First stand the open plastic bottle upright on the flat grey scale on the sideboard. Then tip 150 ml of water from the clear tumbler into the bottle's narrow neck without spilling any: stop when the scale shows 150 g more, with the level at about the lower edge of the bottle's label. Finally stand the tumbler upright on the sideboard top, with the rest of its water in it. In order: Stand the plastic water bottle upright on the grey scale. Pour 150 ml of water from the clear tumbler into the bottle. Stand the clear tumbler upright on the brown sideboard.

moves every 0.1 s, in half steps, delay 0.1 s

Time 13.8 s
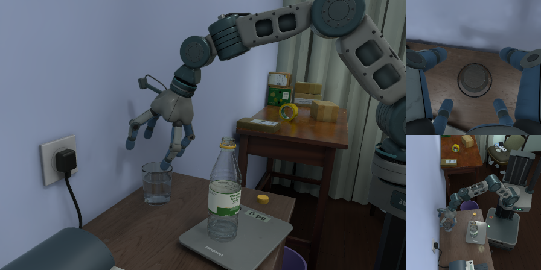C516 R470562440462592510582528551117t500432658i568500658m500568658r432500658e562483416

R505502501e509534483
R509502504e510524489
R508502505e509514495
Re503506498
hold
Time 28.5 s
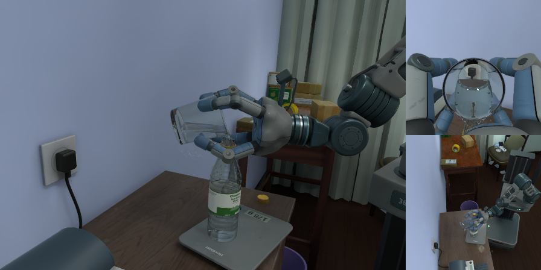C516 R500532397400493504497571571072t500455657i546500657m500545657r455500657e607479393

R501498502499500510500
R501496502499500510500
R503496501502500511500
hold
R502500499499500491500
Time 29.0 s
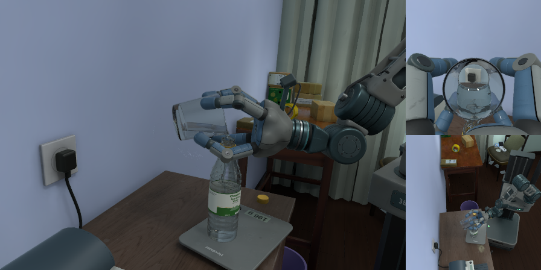C516 R501531397401485504492570571072t500455657i546500657m500545657r455500657e606482394

R502504499498500473500
R504506500498500462500
R505506501498500462500
R503502501499500470500
R500502500499500479500
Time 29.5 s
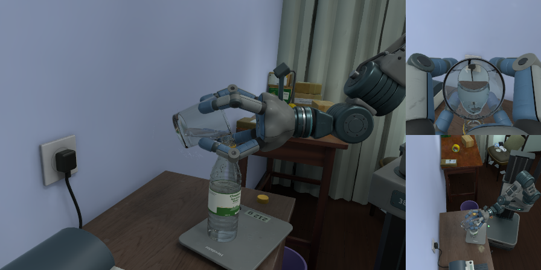C516 R501533397401511504510571570072t500455657i546500657m500545657r455500657e614472392

hold
hold
hold
hold
hold
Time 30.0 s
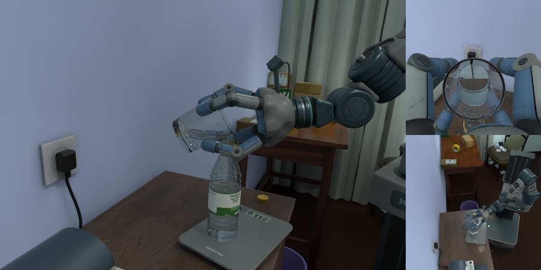C516 R501534397402517504515570570072t500455657i546500657m500545657r455500657e615471392

hold
R500500500
hold
hold
hold
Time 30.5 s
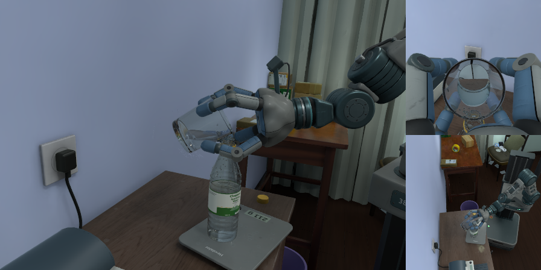C516 R501534397402517504515570570072t500455657i546500657m500545657r455500657e615471392

hold
hold
hold
hold
hold
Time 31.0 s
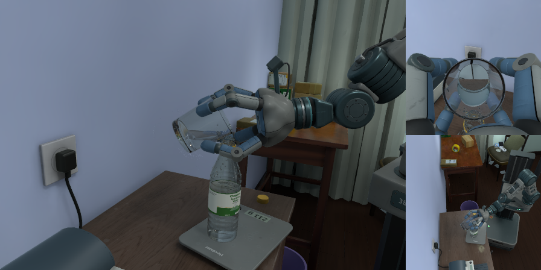C516 R501534397402517504515570570072t500455657i546500657m500545657r455500657e615471392

R498496501500500496500
R496492500501500490500
R491488501500500484500
R487484501499500479500
R484480500498500473500
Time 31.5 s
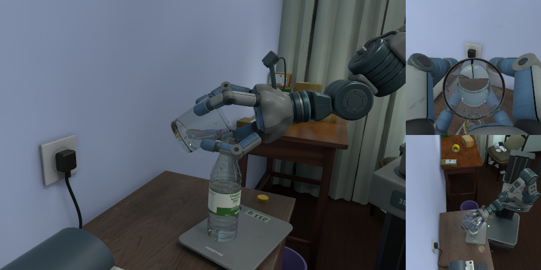C516 R500533397404526504521568570072t500455657i546500657m500545657r455500657e618469391

R481478500499500468500
R481478500498498466500
R480478502498498466500
R479480508498500466500
R475486517498502466500
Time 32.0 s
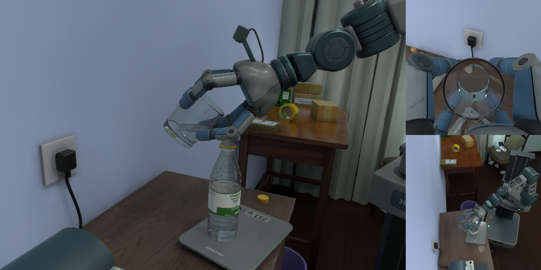C516 R495529397416554502540560569072t500455657i546500657m500545657r455500657e616467390

R466506541498504469500
R460526566498508473500
R456538579496510477500
R457540581496510481500e423526534
R460540582497508483500e423532539
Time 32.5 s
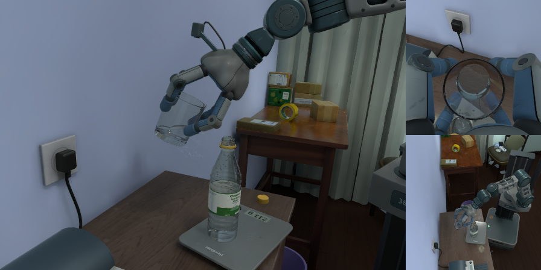C516 R485534412433574505559549565072t500455657i546500657m500545657r455500657e597471397

R460540582498510480500
R459540580498510480500
R460548577496510481500
R469562565497510483500
R475576548498508485500
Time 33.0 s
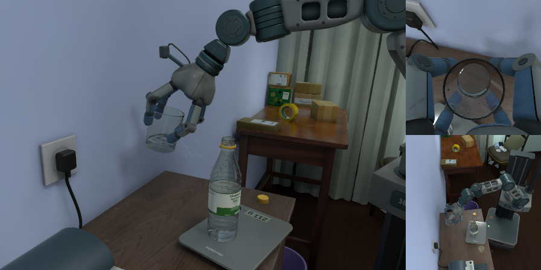C516 R475547433448585509572538557072t500455657i546500657m500545657r455500657e575480408

R483588531498508485500
R488592523498508485500
R491588517497506488500
R494582510499504491500
R497568507500504496500
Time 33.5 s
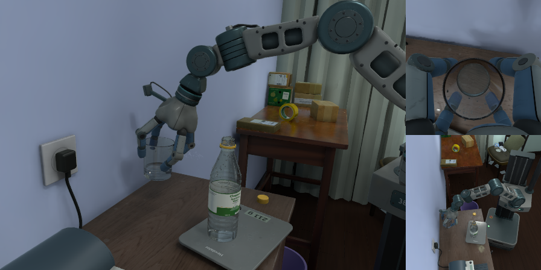C516 R471571440461592509581529552072t500455657i546500657m500545657r455500657e562490414

R499552503500502496500
R501536502
R500524500
R502512499
hold
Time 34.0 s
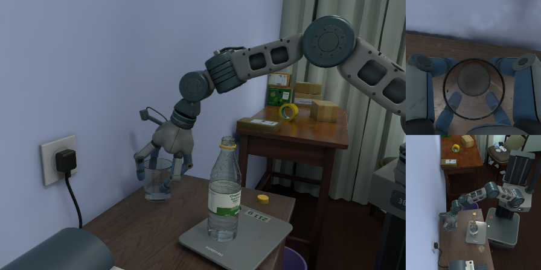C516 R471582441464593510582526551072t500455657i546500657m500545657r455500657e559495415

hold
hold
hold
R502502499
R500506500
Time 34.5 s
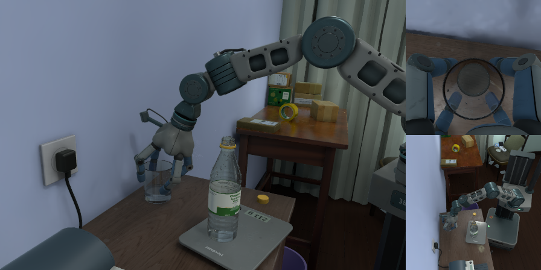C516 R471583441464593510582527551072t500455657i546500657m500545657r455500657e559495415

R500508500e497512499
R500506500
R502506499
R500498500
hold
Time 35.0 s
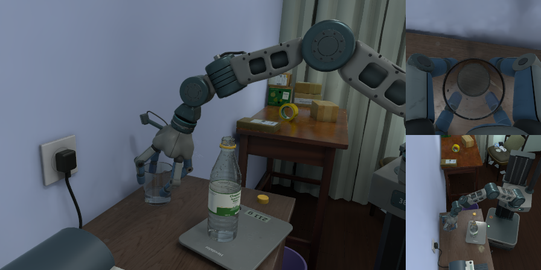C516 R471584441463592510582527551072t500455657i546500657m500545657r455500657e559496415

hold
hold
hold
hold
R500500500499500498500t500509498i486500497m500487497r513500497
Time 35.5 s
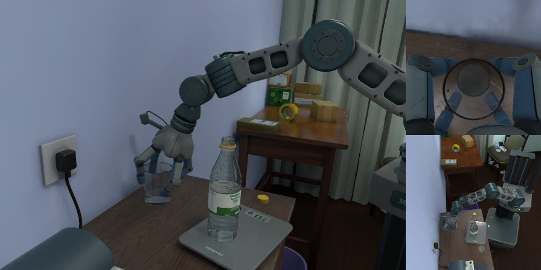C516 R471584441464593510582527551072t500455657i546500657m500545657r455500657e559496415

Rt500501500i499500500m500499500r501500500
Rt500498500i502500500m500502500r498500500
Rt500496500i504500500m500504500r496500500
R503500501t500490500i510500500m500511500r489500500
Rt500483500i516500500m500516500r484500500
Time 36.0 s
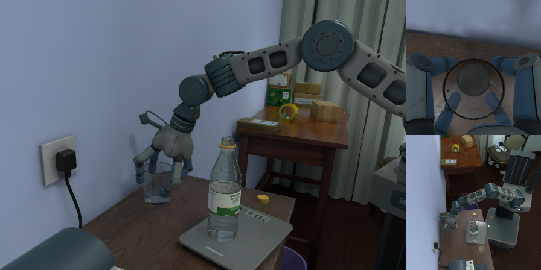C516 R471584441464593510582526551079t500451657i550500657m500549657r452500658e558496415

Rt500488500i512500500m500512500r487500500
Rt500494500i506500500
hold
Rr499500500
hold
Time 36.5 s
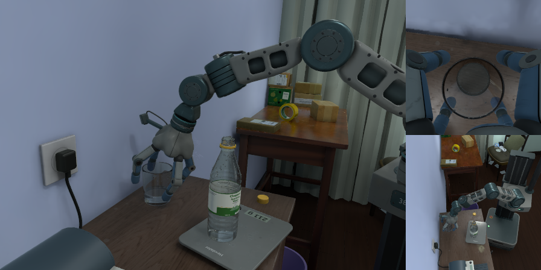C516 R471584441464593510582526551105t500438657i562500657m500562657r438500658e558496415

hold
R500484500t500494500i506500500m500507500r494500500
R500466500
R500444500
R502428499m500502500
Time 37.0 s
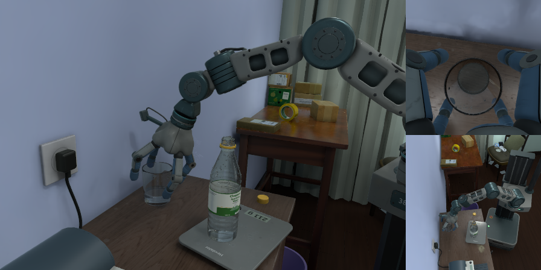C516 R471579441464593510582526551116t500432657i567500657m500567658r433500658e560493414

R510414497501500502500
R519408493503500505500
R532416491502500508500
R536430490502500508500
R530452492501500506500
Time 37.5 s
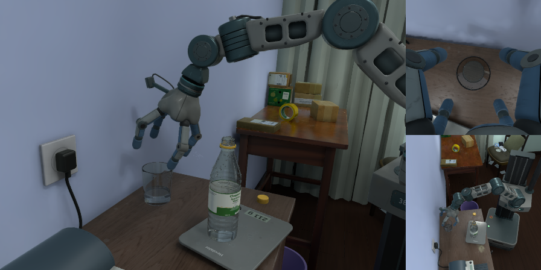C516 R476557439460591511581529551118t500432657i568500657m500568657r432500658e571482410

R519468493502500503500
R508484498
R503496501
hold
hold
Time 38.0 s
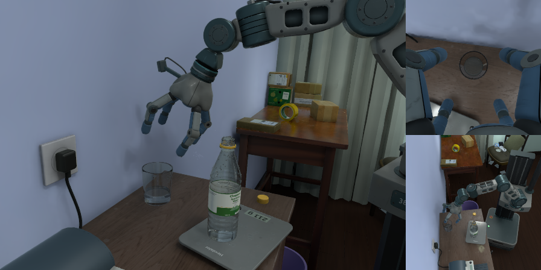C516 R480551438458590512580531552118t500432657i568500657m500568657r432500658e575479409

hold
hold
hold
hold
hold
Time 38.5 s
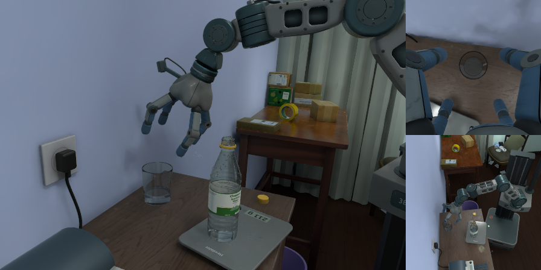C516 R480552438458590512580531552118t500432657i568500657m500568657r432500658e575479409

hold
hold
hold
hold
hold
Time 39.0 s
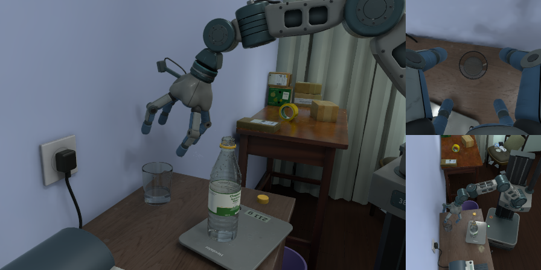C516 R480552438458590512580531551118t500432657i568500657m500568657r432500658e575479409

hold
hold
hold
hold
hold
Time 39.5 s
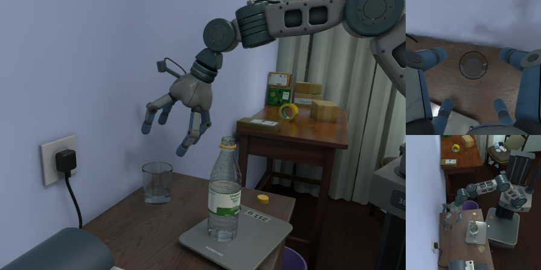C516 R480552438458590512580531552118t500432657i568500657m500568657r432500658e575479409

done
